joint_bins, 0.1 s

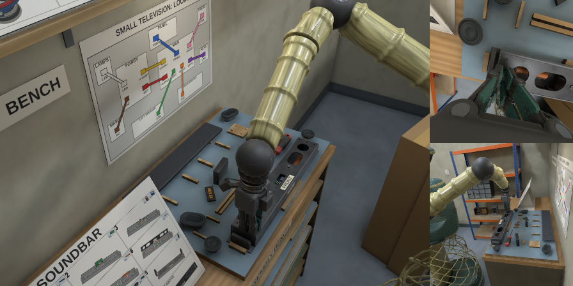R joints 119 18 57 106 113 63 99, 669 53 87, 0 0 -100, -43 -90 0, 8. Torso joints 570. Base. Camera 631 727 897, 15 -77 -62, -98 -18 -1

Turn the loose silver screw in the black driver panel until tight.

132 124 123 127 134 123 167 0 128 128 128 128
